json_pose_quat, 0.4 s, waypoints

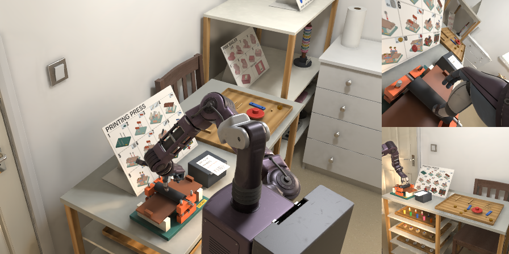R 511 -167 126, -1 0 -100, 24 -97 -1, 47, tips 13 10 105, 20 69 105, 5 69 106, -9 34 54, -19 34 49. Base. Camera -401 599 1153, 61 -57 -55, -68 -73 0
{"arm": {"position": [0.511, -0.167, 0.126], "rotation": [0.003, -0.993, -0.118, 0.004], "gripper": 0.047, "thumb": [0.013, 0.010, 0.105], "index": [0.020, 0.069, 0.105], "middle": [0.005, 0.069, 0.106], "ring": [-0.009, 0.034, 0.054], "little": [-0.019, 0.034, 0.049]}, "base": [0.000, 0.000, 0.000]}

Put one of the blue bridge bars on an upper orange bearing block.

{"arm": {"position": [0.494, -0.194, 0.149], "rotation": [0.001, -0.963, -0.271, 0.004], "thumb": [0.012, 0.010, 0.105], "index": [0.020, 0.068, 0.105], "middle": [0.005, 0.068, 0.106], "ring": [-0.009, 0.034, 0.055], "little": [-0.018, 0.034, 0.049]}}
